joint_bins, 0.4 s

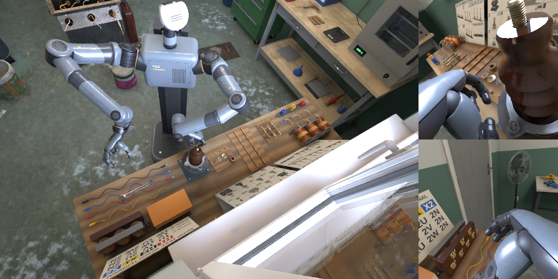R joints 110 82 -112 123 -131 63 -29, 578 -214 324, 55 34 -76, 52 -85 0, 72, tips 17 2 124, 28 91 125, 6 91 124, -13 40 66. L joints 87 47 -105 113 -108 95 4, 400 156 139, 19 0 -98, 6 -100 1, 12, tips 18 -27 108, 26 -66 109, 6 -44 75, -13 -41 66. Torso joints 743. Base. Camera 987 66 1344, -46 13 -88, 4 99 12

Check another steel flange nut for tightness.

128 128 128 128 128 128 128 191 128 128 128 128 128 128 128 128 128 128 128 128 138 146 112 156 94 111 94 31 128 128 128 128 128 128 128 128 128 128 128 128 128 128 128 128
